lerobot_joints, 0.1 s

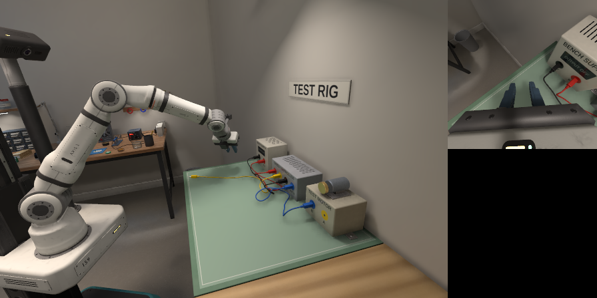R joints -32 35 82 42 42 -73, 604 461 107, 13 61 -78, 98 -21 0, 28. Torso joints 362. Camera 760 -465 442, -19 92 -33, 98 17 -9
{"j1.pos": -32.3, "j2.pos": 35.2, "j3.pos": 82.0, "j4.pos": 42.0, "j5.pos": 41.7, "j6.pos": -72.8, "grip.pos": 26, "t1.pos": 362.0}

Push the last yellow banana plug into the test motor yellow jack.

{"j1.pos": -30.2, "j2.pos": 37.0, "j3.pos": 78.9, "j4.pos": 43.4, "j5.pos": 56.6, "j6.pos": -90.7, "grip.pos": 26, "t1.pos": 362.0}
